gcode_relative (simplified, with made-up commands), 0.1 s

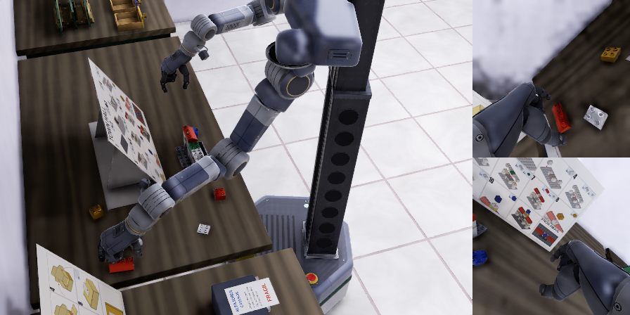R 443 -160 103, 0 0 -100, 94 34 0, 35, tips 15 12 125, 15 81 125, 6 44 74, -9 40 66, -21 39 59. L 508 518 50, 0 0 -100, -98 -22 0, 56, tips 15 1 125, 15 -95 126, 7 -44 74, -10 -40 66, -21 -39 59. Base. Camera 178 1380 1243, 2 -72 -69, -100 -4 1

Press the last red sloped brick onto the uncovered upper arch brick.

T1 G91 G1 X0.0 Y0.0 Z0.0 A0.0 B0.0 C0.0 S34.8
T2 G91 G1 X0.5 Y0.1 Z-2.8 A0.0 B0.0 C0.0 S54.8
T2 M100 (thumb) 0.0 -1.5 0.0
T2 M100 (index) 0.0 2.1 0.0
